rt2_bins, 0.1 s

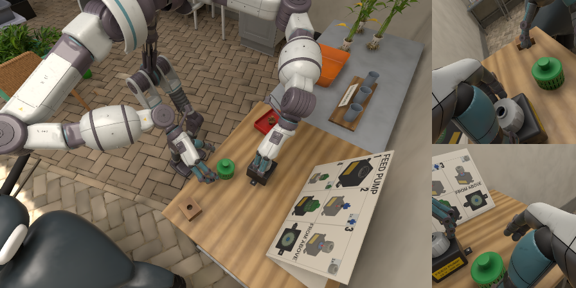R 549 -302 944, 52 43 -74, 64 -77 0, 109, tips 22 -7 153, 29 122 154, 6 122 154. L 710 -187 951, 0 1 -100, -3 100 1, 67, tips 21 -14 153, 30 -101 155, 6 -102 154. Base. Camera 820 -619 1674, -35 44 -82, 81 58 -3

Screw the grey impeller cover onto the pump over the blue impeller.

0 128 128 128 128 128 128 21 128 128 128 128 128 128 128 128 128 128 128 128 129 128 149 112 128 128 128 128 128 128 128 128 128 128 128 128
